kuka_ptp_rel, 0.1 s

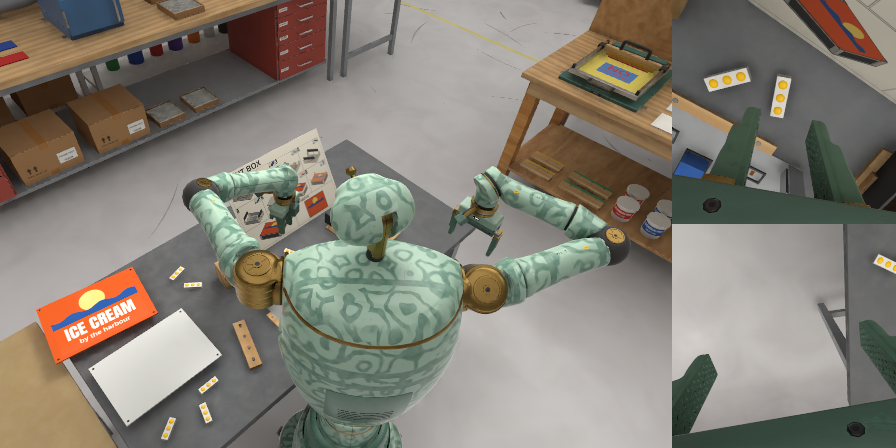R joints 134 75 -118 135 -112 110 -118, 316 -308 312, 0 0 -100, 65 76 0, 110. L joints 94 40 -110 90 114 -83 -41, 500 229 137, 0 0 -100, 90 -43 -1, 36. Torso joints 394. Base. Camera -571 113 1305, 68 -3 -73, 1 -100 5

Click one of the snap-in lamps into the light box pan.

R: PTP_REL {A1 0.04, A2 0.07, A3 0.01, A4 0.08, A5 -0.02, A6 0.05, A7 0.00}
L: PTP_REL {A1 -2.78, A2 -0.85, A3 0.07, A4 -1.91, A5 -2.39, A6 2.20, A7 -1.07}
